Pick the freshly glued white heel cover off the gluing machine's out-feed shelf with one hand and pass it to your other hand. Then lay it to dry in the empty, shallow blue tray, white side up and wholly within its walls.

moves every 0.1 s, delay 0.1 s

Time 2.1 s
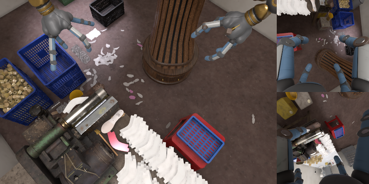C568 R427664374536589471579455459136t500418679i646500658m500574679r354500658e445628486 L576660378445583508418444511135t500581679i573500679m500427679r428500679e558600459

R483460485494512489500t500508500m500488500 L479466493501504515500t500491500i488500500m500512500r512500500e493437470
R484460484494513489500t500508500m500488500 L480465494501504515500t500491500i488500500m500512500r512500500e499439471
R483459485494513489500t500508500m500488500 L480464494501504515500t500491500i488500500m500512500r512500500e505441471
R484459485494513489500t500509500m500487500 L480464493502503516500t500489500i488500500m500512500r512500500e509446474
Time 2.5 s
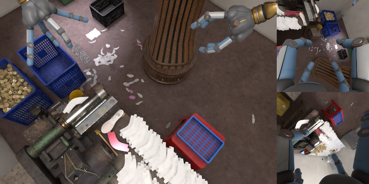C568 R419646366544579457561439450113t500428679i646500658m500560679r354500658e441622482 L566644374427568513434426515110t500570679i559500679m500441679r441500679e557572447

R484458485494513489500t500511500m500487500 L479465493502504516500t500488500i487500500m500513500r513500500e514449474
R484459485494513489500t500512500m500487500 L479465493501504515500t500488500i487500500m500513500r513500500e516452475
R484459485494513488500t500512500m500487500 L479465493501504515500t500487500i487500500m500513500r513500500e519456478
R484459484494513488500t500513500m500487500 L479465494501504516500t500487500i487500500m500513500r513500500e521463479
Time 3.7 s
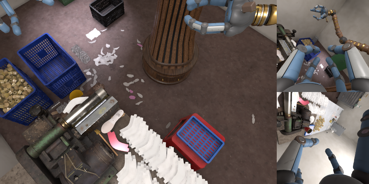C568 R402606348543550425508415448034t500472679i646500658m500525679r354500658e436610474 L542609366405521525483403517045t500535679i530500678m500470678r470500678e576534428

Rt500502500i500500499m500499500r500500499 Li501500500m500499500r499500500
Rt500502500m500499500 L502500502t500498500i501500500m500499500r498500500
Rt500505499i499500501m500497498r501500501 Lt500497500r499500500
R504498502t500500501m500501500 L503500503
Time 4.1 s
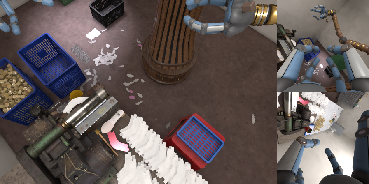C568 R402606348543550425508415448029t500474678i642500661m500522678r358500661e436610474 L542609367406521525483403517045t500533679i531500679m500469679r468500679e576534428

R504497503t500499500i504500496r496500496 L504500503
R503498503t500501500i502500498m500498500r498500498
Rt500506497i498500502m500492497r502500502
Rt500508497i494500505m500489495r506500505 L501499502
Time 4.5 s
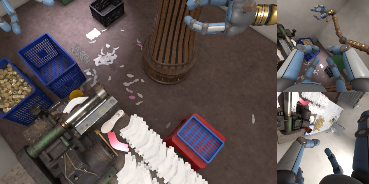C568 R403606348543550425508415448025t500476678i642500662m500520677r358500662e436611474 L543609367406521525483403517044t500531679i532500679m500468679r468500679e576534428

Rt500499501i501500499m500504502r499500499
R501500501t500497503i505500495r495500495 L501501502
R502503501t500497503e500501496 L501504502e503507497
R502508502e500507497 L502508502e503511497
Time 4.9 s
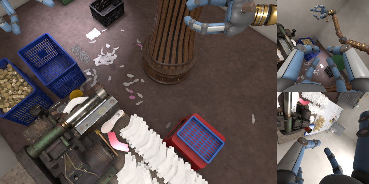C568 R403607348543550425508415448027t500476679i643500660m500522678r357500660e436612474 L543610367406521525483403517044t500531679i532500679m500468679r468500679e576535428

R502513502e499512497 L502513501e502517498
R501516501i501500499r499500499e499515496 L501517501e501522498
R501520501e500518496 L501521501e501525498
R502523502e501520497 L501524502e501527497
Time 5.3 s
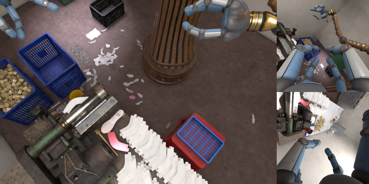C568 R403615348543550425508415448028t500476679i646500657m500523679r354500657e436619474 L543618367406521525483403517044t500531679i532500679m500468679r468500679e576543428

R502524502e501520497 L502524502e501527497
R502520502e500518497 L502521502e502525498
R502519501e500518496 L502520501e502524498
R501519501e500518496 L501520501e502524498
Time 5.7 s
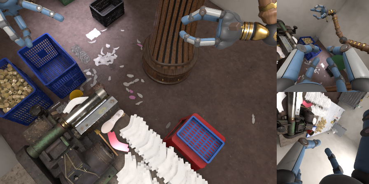C568 R403625348543550425508415448028t500476679i646500657m500523679r354500657e437630474 L543629367406521525483403517044t500531679i532500679m500468679r468500679e576553427

R501520502e499518497 L501520502e501524498
R501519502e499518497 L501520502e501524498
R502520501e500519497 L502520502e501525498
R502520501e500519497 L502521501e501525498
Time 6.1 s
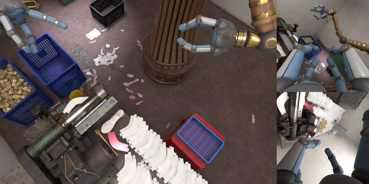C568 R403635348543550425508415448028t500476679i646500657m500523679r354500657e437639474 L543638367406521525483403517044t500531679i532500679m500468679r468500679e576563428

R502520502e500519497 L501521501e501525498
R501519502e500518497 L501519501e501523498
R501519501e500517496 L501519502e501523498
R502517501e499517496 L502518502e501522498
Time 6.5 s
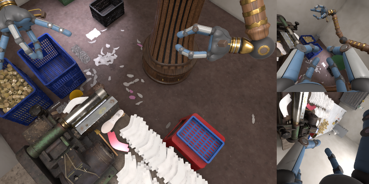C568 R403645348543550425508415448028t500476679i646500657m500523679r354500657e437648474 L543648367406521525483403517044t500531679i532500679m500468679r468500679e576572428

R502519501e500519497 L502521502e501524498
R501520502e500519497 L501521501e501525498
R501520502e500518497 L501520501e501524498
R502518501e499517497 L501518501e501522498
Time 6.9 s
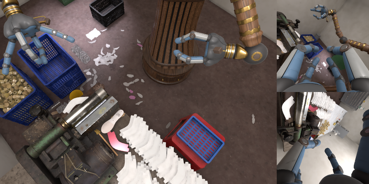C568 R403654348543550425508415448028t500476679i646500657m500523679r354500657e437658474 L543657367406521525483403517044t500531679i532500679m500468679r468500679e576582428

R502519501e500518497 L502520502e501524498
R501519502e500518497 L502520502e501524498
R501518502e500518497 L501519501e501523498
R502519501e500518497 L501519501e501523498
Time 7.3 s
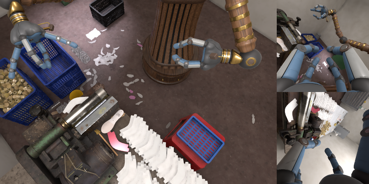C568 R403663348543550425508415448028t500476679i646500657m500523679r354500657e437667474 L543666367406521525483403517044t500531679i532500679m500468679r468500679e576591428

R502518501e499517497 L501518502e501522498
R501514501e498516497 L501515502e501520499
R501509502e498512497 L501511501e501516499
R502505502e499507497 L501506501e501511499
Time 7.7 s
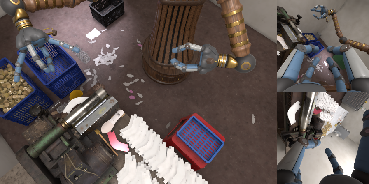C568 R403670348543550425508415448028t500476679i646500657m500523679r354500657e436675474 L543674367406521525483403517044t500531679i532500679m500468679r468500679e576598428

hold
R501500501 L502500502
hold
hold
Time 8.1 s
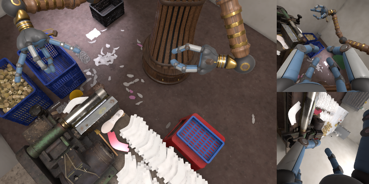C568 R403671348543550425508415448028t500476679i646500657m500523679r354500657e436675474 L543674367406521525483403517044t500531679i532500679m500468679r468500679e576599428

hold
L501500501
R502501502 L501502501
R502505502e500505497 L501506501e501510498
R501510501e500510497 L501511502e501515498
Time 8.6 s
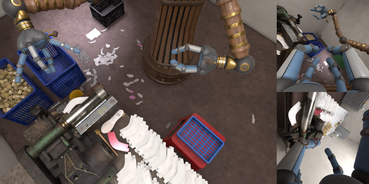C568 R403672349543550425508415448028t500476679i646500657m500523679r354500657e436677474 L543676367406521525483403517044t500531679i532500679m500468679r468500679e576601428

R501515501e500514497 L501515502e501519498
R501518501e500517497 L501518501e501522498
R502522501e500520498 L501523501e501526498
R502525501e501522498 L502526501e502528497
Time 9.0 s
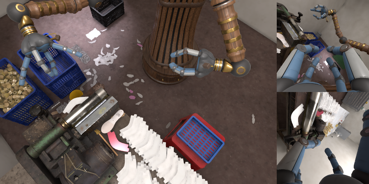C568 R403681348543550425508415448028t500476679i646500657m500523679r354500657e436685474 L543684367406521525483403517044t500531679i532500679m500468679r468500679e576609428

R501523501e501521498 L502524501e502527497
R501521501e501520497 L501522501e501526498
R501520502e500519497 L501520502e501524499
R502520502e500519498 L501520502e501524499
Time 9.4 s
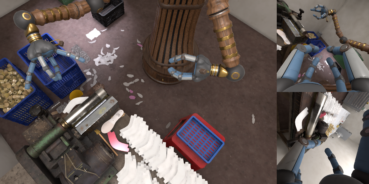C568 R403692348543550425508415448028t500476679i646500657m500523679r354500657e437695474 L543695367406521525483403517044t500531679i532500679m500468679r468500679e576620427

R502518501e500518497 L501518501e501522499
R501518501e500518497 L501519501e501523498
R501519501e500518497 L501520501e501524498
R501519501e500518498 L501519501e501523498
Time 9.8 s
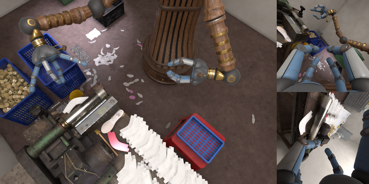C568 R403701348543550425508415448028t500476679i646500657m500523679r354500657e437705474 L543704367406521525483403517044t500531679i532500679m500468679r468500679e576629427

R501517501e500518497 L501518501e501522499
R501518502e500519497 L501519501e501523499
R502519501e500519498 L501520502e501524498
R502520501e500519498 L501520501e501524498
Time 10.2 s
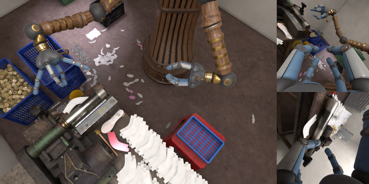C568 R403710348543550425508415448028t500476679i646500657m500523679r354500657e437714474 L543713367406521525483403517044t500531679i532500679m500468679r468500679e576638428

R501520501e500519498 L501521501e501524498
R501519501e500519498 L501520501e501523498
R501518501e500518497 L501519501e501523499
R501519501e500519497 L502519501e501523498
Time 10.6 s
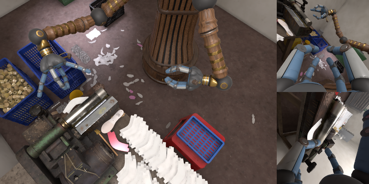C568 R403719348543550425508415448028t500476679i646500657m500523679r354500657e437723474 L543723367406521525483403517044t500531679i532500679m500468679r468500679e576647427

R501519501e500519498 L501520502e501523498
R501520501e500519498 L501520501e501524498
R501519502e500519498 L501519501e501523499
R501519501e500519498 L501519501e501523499
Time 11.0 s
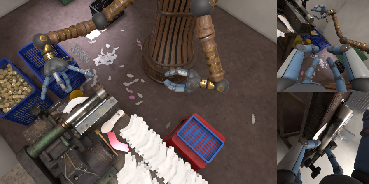C568 R403729348543550425508415448028t500476679i646500657m500523679r354500657e437732474 L543732367406521525483403517044t500531679i532500679m500468679r468500679e576657427

R501516501e499518497 L501518501e501522499
R501513501e499517497 L501515501e501520500
R501509501e499512498 L501510501e501514499
R502505501 L501505502e500510499
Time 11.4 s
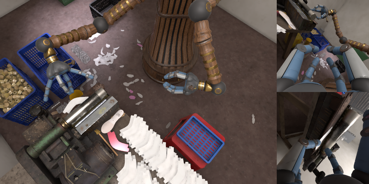C568 R403735348543550425508415448028t500476679i646500657m500523679r354500657e436740474 L543739367406521525483403517044t500531679i532500679m500468679r468500679e576664428

Le501505498
L501500501
hold
L501500501
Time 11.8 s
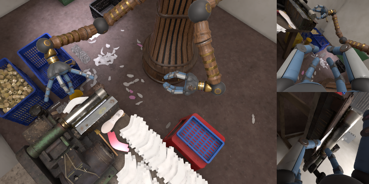C568 R403736348543550425508415448028t500476679i646500657m500523679r354500657e436740474 L543739367406521525483403517044t500531679i532500679m500468679r468500679e576664428

hold
R502501498
R505508489
R509514482
R510515481
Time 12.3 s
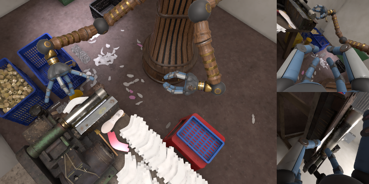C568 R404739345544550425508415448028t500476679i646500657m500523679r354500657e438741471 L543739367406521525483403517044t500531679i532500679m500468679r468500679e576664428

R510512484500501500500
R508508488
R505506493
R503507499
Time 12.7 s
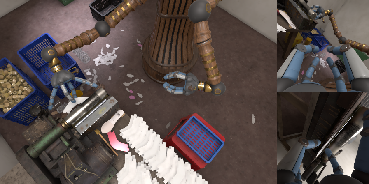C568 R408744338543550425508415448028t500476679i646500657m500523679r354500657e440742468 L543739367406521525483403517044t500531679i532500679m500468679r468500679e576664428

R501506503
R499502503
R499500502
R499500502
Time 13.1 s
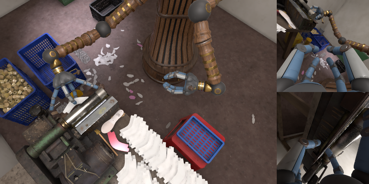C568 R408746338543550425508415448031t500476679i646500657m501526680r354500657e440743469 L543739367406521525483403517044t500531679i532500679m500468679r468500679e576664428

R500498503m499497498
R500494502m498496498
R500492501m499495498
R501492500m499497499
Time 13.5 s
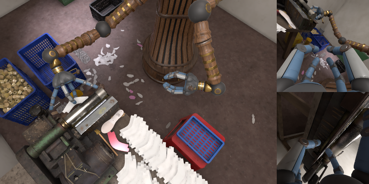C568 R407745339543550425508415448029t500476679i646500657m500524679r354500657e440742469 L543739367406521525483403517044t500531679i532500679m500468679r468500679e576664428

R501494499t500506499m500496500
R500496499m500496501
R500497499t500506500
Rt500505500m500495500
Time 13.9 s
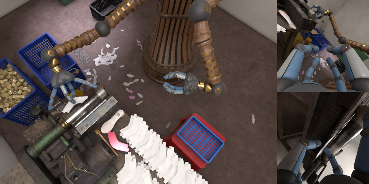C568 R407744338543550425508415448019t500481679i646500657m500520679r354500657e439741468 L543739367406521525483403517044t500531679i532500679m500468679r468500679e576664428

R501498501t500504500m500494499
Rt500505500m500494500
Rt500505500m500495500
R501498501t500505500m500495500
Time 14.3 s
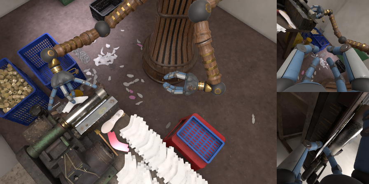C568 R407743338543550425508415448008t500487679i646500657m500514679r354500657e439741468 L543739367406521525483403517044t500531679i532500679m500468679r468500679e576664428

R501497502t500505500
R500494503499500500500m500499499
R499490505496500500500t500503498i499500501m500494497r501500501
R499484509493500499500t500505496i496500504m500489494r504500504
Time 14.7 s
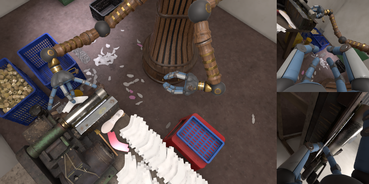C568 R406742338543549424508414449002t500491680i646500657m500513680r354500657e439741468 L543739367406521525483403517044t500531679i532500679m500468679r468500679e576664428

R497480514490500498500t500506495i492500506m500486492r508500506
R495475518487500498500i492500506m500489494r508500506e501511513
R495475521487500498500t500507496i492500506m501490494r508500506
R495476521489500498500i492500506r508500506
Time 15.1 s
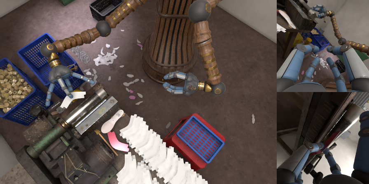C568 R404733344544535417506407463000t500492678i638500664m499509678r362500664e440747475 L543739367406521525483403517044t500531679i532500679m500468679r468500679e576664428

R496482517491499499500t500506497i492500505r508500505
R498490509i492500505r508500505
Ri492500505r508500505
Ri492500505r508500505
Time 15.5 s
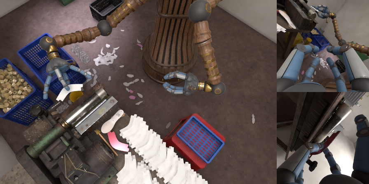C568 R402726350544526414505404473000t500492678i629500670m499509678r371500670e441749476 L543739367406521525483403517044t500531679i532500679m500468679r468500679e576664428

Ri492500504r508500504
Ri492500504r508500504
Ri493500504r507500504
R500498501
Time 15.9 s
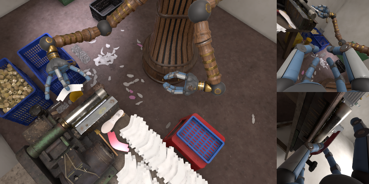C568 R403726350545526414504404473000t500492678i620500675m499509678r380500675e441749476 L543739367406521525483403517044t500531679i532500679m500468679r468500679e576664428

hold
hold
R512493507501500498500 L498500502
R524486514502499497500 L496500502
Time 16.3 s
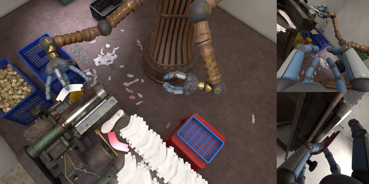C568 R403726350545526414504404473000t500492678i616500677m499509678r384500677e441750477 L543739367406521525483403517044t500531679i532500679m500468679r468500679e576664428

R534481520502498496500 L493500503
R541479523502498494500e508515512 L492500503500501500500
R544479525503497494500 L491500503
R545479525503497494500 L491500503
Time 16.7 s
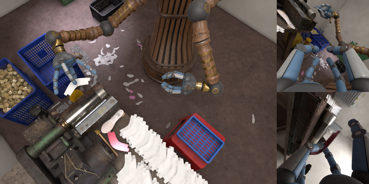C568 R418718359548526416498405469000t500492678i616500677m499509678r384500677e445757483 L539740368406521526483403517044t500531679i532500679m500468679r468500679e574665429

R546481524503497494500 L491501503
R546483525503496494500 L491501503
R547484524503496494500 L491500503
R548486523503496494500e510512506 L491500503
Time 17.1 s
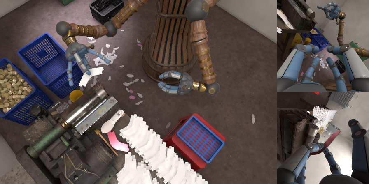C568 R438710369553526419491407464000t500492678i616500677m499509678r384500677e450764486 L535740369406521526483403517044t500531679i532500679m500468679r468500679e573665430

R549489523503496493500e511513507 L491500503
R549493522503496493500 L491500503500501500500
R550498520503497494500 L491500503
R551504518503497494500 L491501503
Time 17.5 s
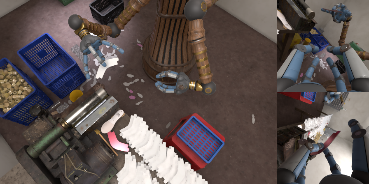C568 R460707379558525422483410459000t500492678i616500677m499509678r384500677e457771489 L530741370406521527483403517044t500531679i532500679m500468679r468500679e571665432

R549513515503496494500 L491501503
R546522511503496494500 L491501503
R540533504503496494500e537525509 L491500503
R533541498504497494500 L491500503
